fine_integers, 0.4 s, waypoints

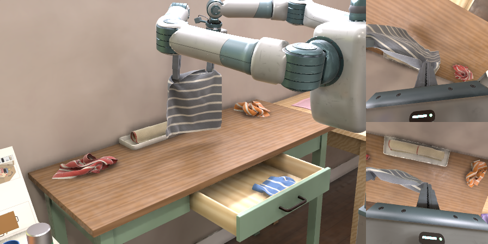R 773 -81 1186, 14 0 -99, 4 -100 1, 2. L 776 108 1188, 15 0 -99, -51 86 -8, 2. Base. Camera -589 1182 1622, 73 -59 -34, -64 -77 -4
77340,-8136,118617,31300,588,2264,249,77613,10784,118832,-7984,28902,-596,225,0,0,0

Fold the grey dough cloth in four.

78368,-8771,118224,31107,1955,2661,271,78595,11417,118437,-4059,29469,-307,292,45,-6,0
